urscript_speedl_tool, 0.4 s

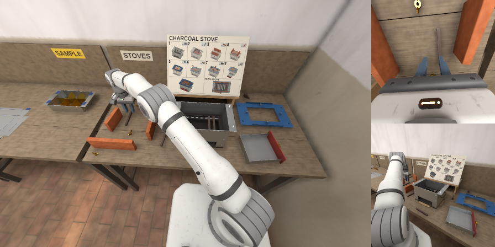R -334 607 583, 0 100 -1, -100 0 7, 28. Base. Camera 674, 0 78 62, 100 0 0

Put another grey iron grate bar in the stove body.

speedl(in_tool([-0.007, 0.035, 0.032, 0.01, 0.01, -0.02]), a=5)
rq_move(189)
set_base([0.000, 0.000, 0.000])
